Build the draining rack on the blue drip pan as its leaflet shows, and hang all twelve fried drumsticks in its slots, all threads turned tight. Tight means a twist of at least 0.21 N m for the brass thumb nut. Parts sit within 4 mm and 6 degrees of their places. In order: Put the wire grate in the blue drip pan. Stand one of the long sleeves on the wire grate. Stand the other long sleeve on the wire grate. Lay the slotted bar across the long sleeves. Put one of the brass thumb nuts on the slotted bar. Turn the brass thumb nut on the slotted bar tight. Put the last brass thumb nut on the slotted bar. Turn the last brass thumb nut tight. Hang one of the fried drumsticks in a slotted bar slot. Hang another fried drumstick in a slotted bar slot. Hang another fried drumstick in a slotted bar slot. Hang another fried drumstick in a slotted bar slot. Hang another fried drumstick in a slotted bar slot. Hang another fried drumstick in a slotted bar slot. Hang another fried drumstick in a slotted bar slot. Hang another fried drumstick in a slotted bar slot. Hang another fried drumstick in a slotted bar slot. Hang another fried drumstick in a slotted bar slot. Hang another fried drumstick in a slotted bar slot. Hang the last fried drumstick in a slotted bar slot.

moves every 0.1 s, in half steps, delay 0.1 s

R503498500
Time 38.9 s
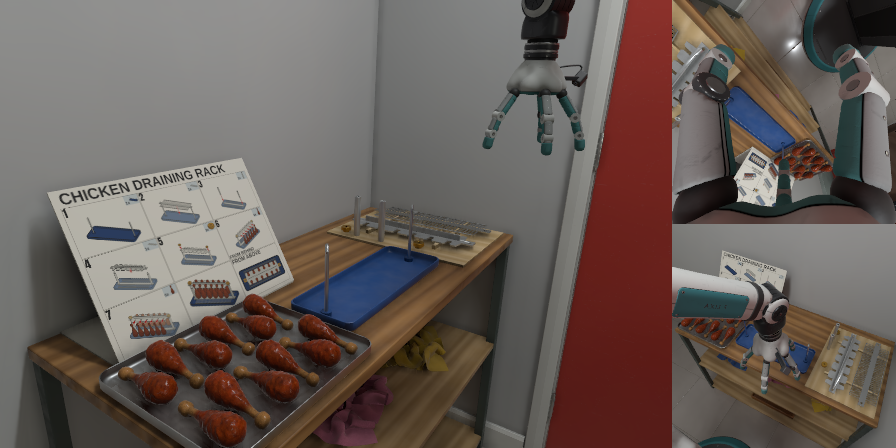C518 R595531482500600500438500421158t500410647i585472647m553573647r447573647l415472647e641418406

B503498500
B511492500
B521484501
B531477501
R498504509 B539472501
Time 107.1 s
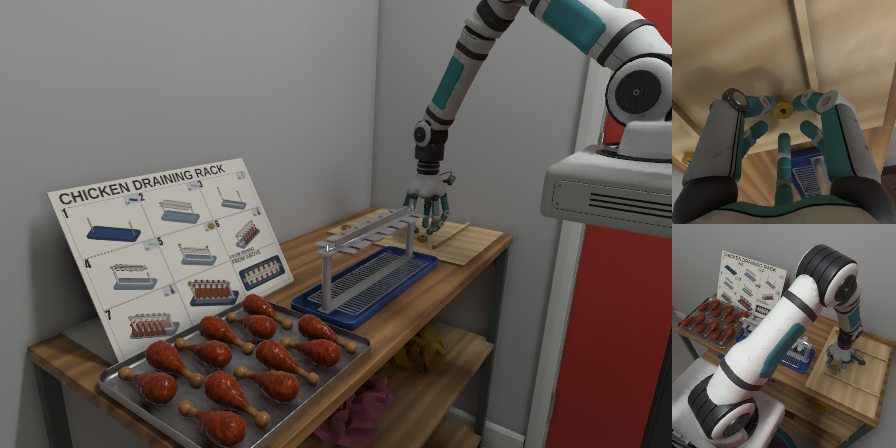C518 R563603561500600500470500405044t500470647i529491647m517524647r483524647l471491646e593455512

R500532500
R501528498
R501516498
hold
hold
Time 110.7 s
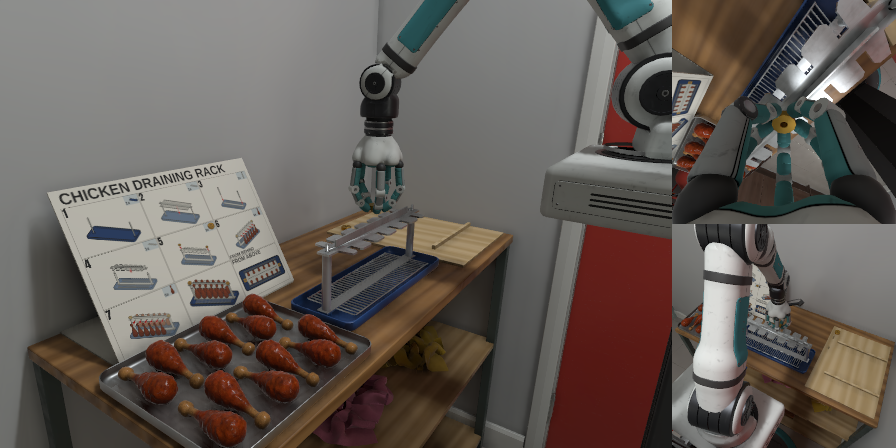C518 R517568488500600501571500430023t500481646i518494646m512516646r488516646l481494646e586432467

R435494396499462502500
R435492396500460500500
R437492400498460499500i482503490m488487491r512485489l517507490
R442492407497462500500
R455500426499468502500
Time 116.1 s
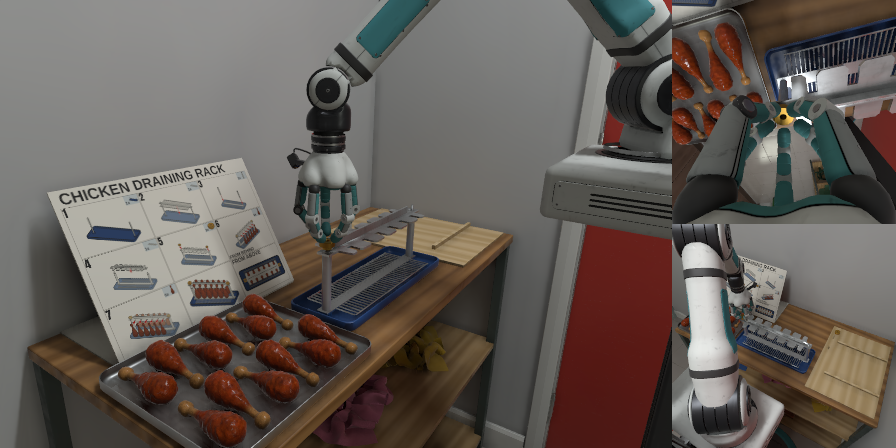C518 R497571456500600500598500478021t500482646i517494647m511516646r490515646l482494646e573440453

R503502500499552502500t500505497i491503495m496494496r504494496l507502496
R502504501499578502500m496494496r504493496
R502502501500596500500t500505498i491504496m496494497r504492496l508502497
R502502501500604500500t500503499i490504495m495494496r504492496l509502496
R502504501500606500500t500504498i489505494m494493495r505491495l510502495
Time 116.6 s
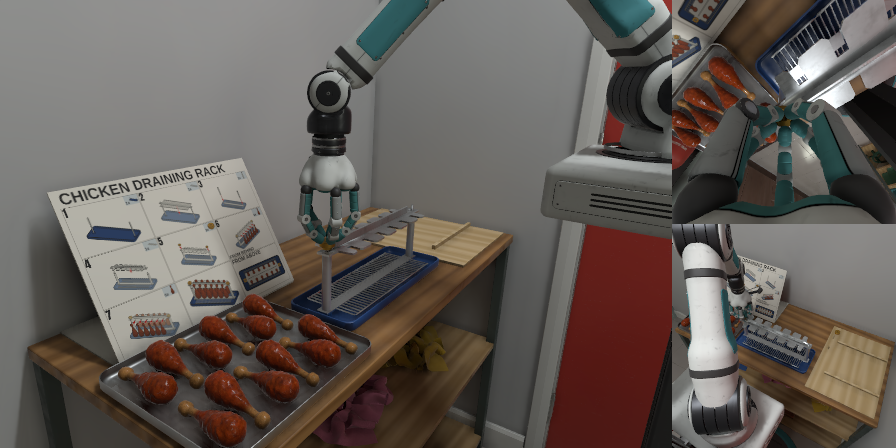C518 R497571456500600500566500425015t500486644i515494646m510513645r492514645l483496645e573440453

R502504501500606500500t500505497i488505493m494492494r506490494l511502494
R502504501500606500500t500506497i487505493m493491494r506489493l512503494
R502504501500606500500i486506492m492490493r507488493l514503493
R502504501500606500500t500507496i485506491m491489492r508487492l515503492
R502504501500606500500t500508496i483507490m491488492r508486491l516503491
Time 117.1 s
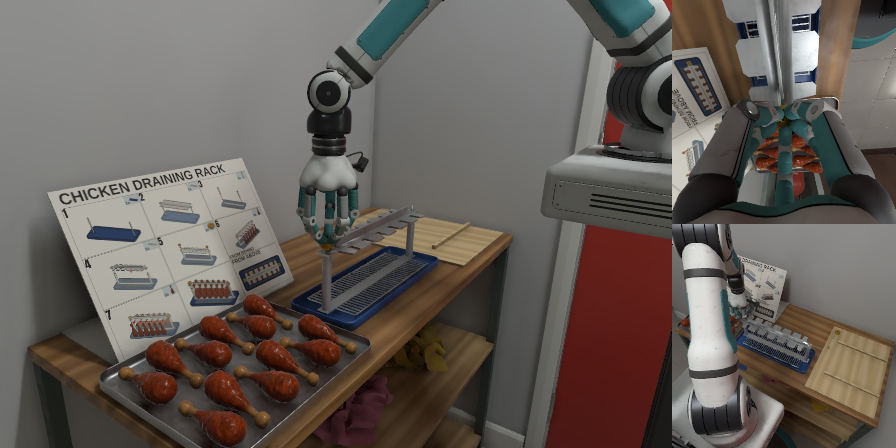C518 R497571456500600500472500404015t500486645i515494646m510513645r492514646l483496646e573440453

R502504501500606500500t500509495i482507489m490487491r509485490l517504490
R503504502500606500500
R503504502500606500500i483507490l516504491
R503504502500606500500t500508495i484507490m491488491r508486491l515503491
R503504502500606500500t500508496m491489492l515503492
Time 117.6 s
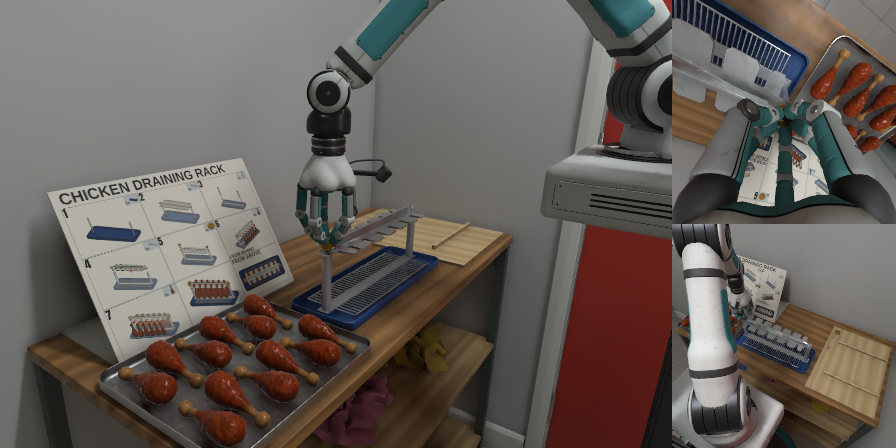C518 R497571456500600500404500471015t500486645i515494646m510513645r492514646l483496646e573440453

R503504502500606500500t500507496i485506491r507487492
R503504502500606500500l514503492
R503504502500606500500
R503504502500606500500m492490493r507488492
R503504502500606500500
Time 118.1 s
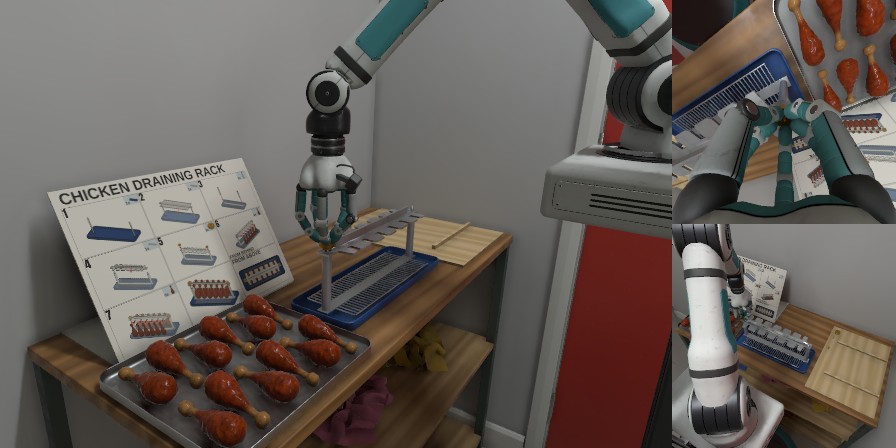C518 R497571456500600500423500564015t500486645i515494646m510513645r492514646l483496646e573440453

R503504502500606500500
R504504501500606500500
R504504501502606501500
R504504501500606500500
R504504501500606500500
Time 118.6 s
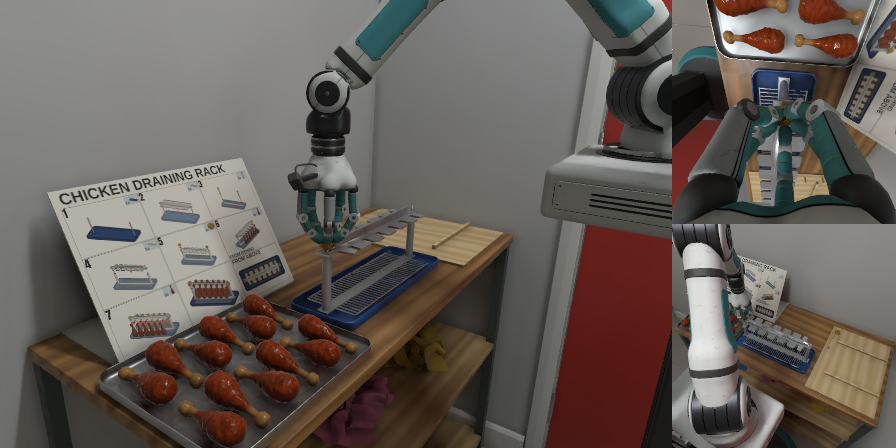C518 R497572456500600500521500598015t500486645i515494646m510513645r492514646l483496646e573440453

R504504501500606500500
R504504501500604500500
R503504500500604500500
R503504500500598500500
R502504501500586500500
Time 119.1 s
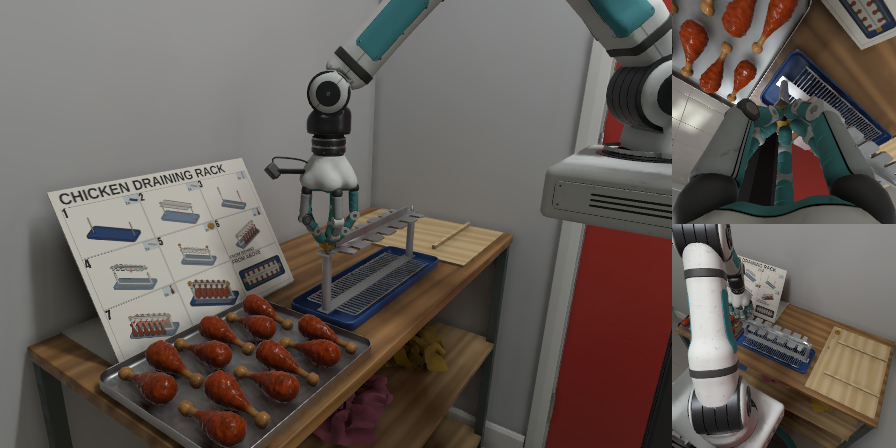C518 R497572456500600500592500538015t500486645i515494646m510513645r492514646l483496646e573440453

R502504501500558500500
hold
hold
R502496501
R502490501500496500500
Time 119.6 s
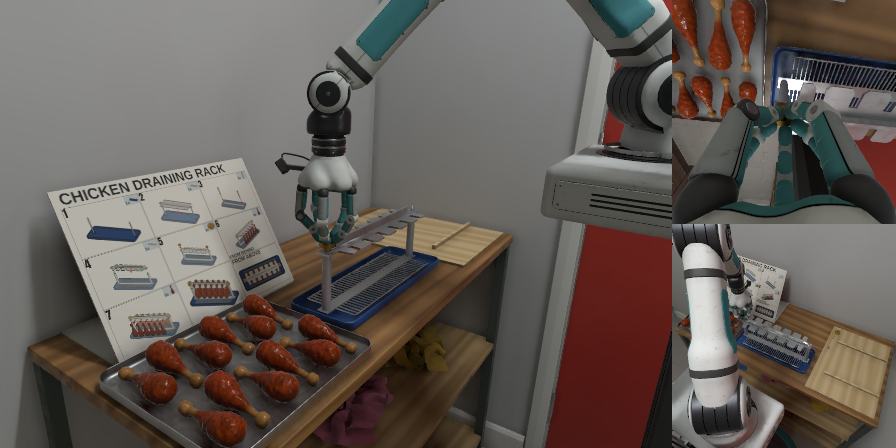C518 R497572456500600500599500514015t500486645i515494646m510513645r492514646l483496646e573440453

R502488501500476500500
R502488501500450500500
R503488500502424501500
R503488500500406503500i486506492l513503493
R503488500499398502500r507489493
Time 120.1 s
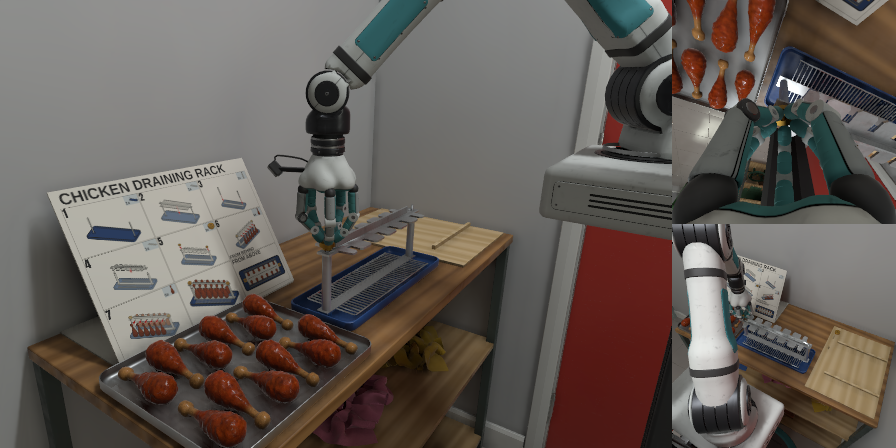C518 R497571456500600500583500556010t500489643i515494646m508510644r492512645l484495646e573439453

R504496501498396499500t500501500i491504494m497497498r504494496l507502496
R502502501501394498500t500492505i505499502m505508505r496506504l494498504
R502502501500396500500t500493504i503500501m504506504r497504503l496499503
R504498501500396500500t500493504i504499502m504506505r497505503l496499503
R504498501500396500500
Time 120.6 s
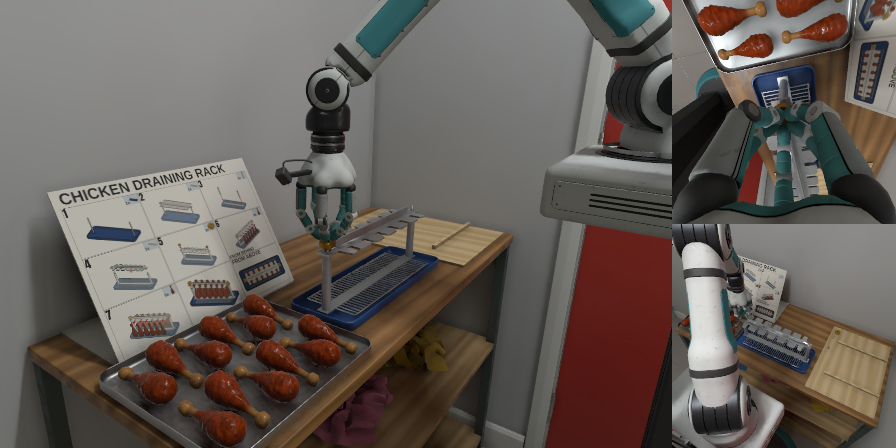C518 R497570456500600500489500599015t500484646i514495646m509512645r491512646l485495646e573439453

R503498500500396500500t500499501
R503498500500396500500
R503498500500396500500
R503498500500396500500
R503498500500396500500
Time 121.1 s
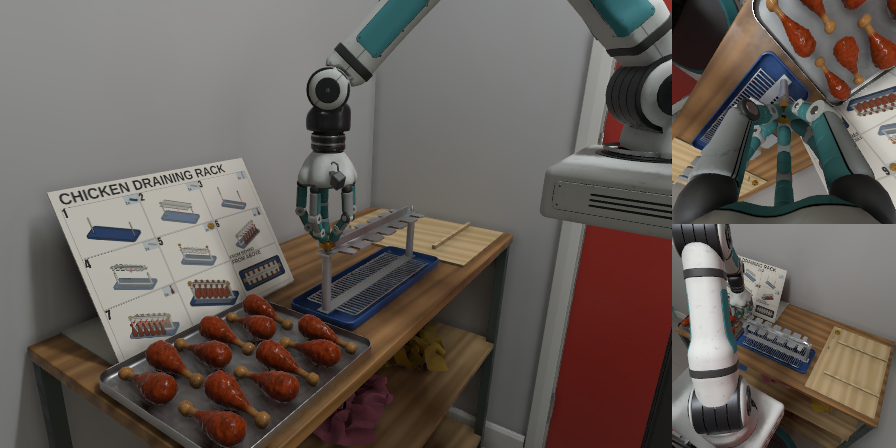C518 R497570456500600500416500554017t500483647i515495646m510513647r491513646l484495647e573439453

R504498501500404500500
R504498501500444500500
hold
hold
R503498500500500500500
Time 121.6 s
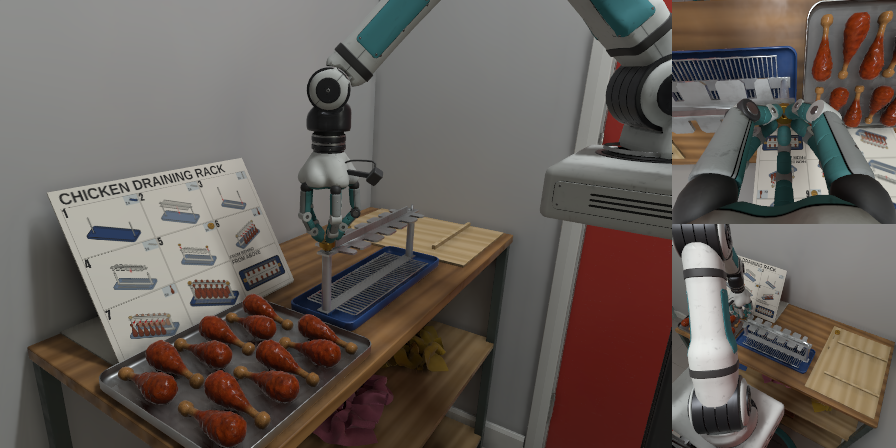C518 R497570456500600500400500503017t500483647i515495646m510513647r491513646l484495647e573439453

R503496500500496500500
R503496500500476500500
R502498501500450500500
R502498501500424500500
R503498500500406500500
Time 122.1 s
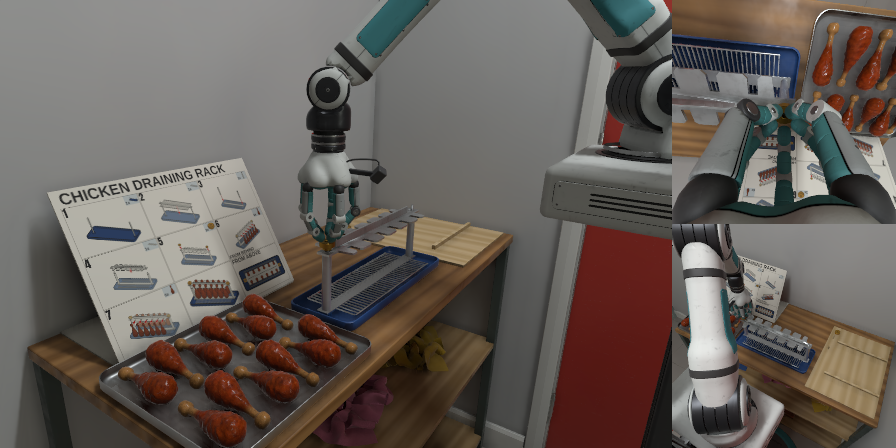C518 R497570456500600500405500468017t500483647i515495646m510513647r491513646l484495647e573439453

R503498500500400500500
R503498500500398500500
R502498501500398500500
R502498501499398502500
R503498500499398502500
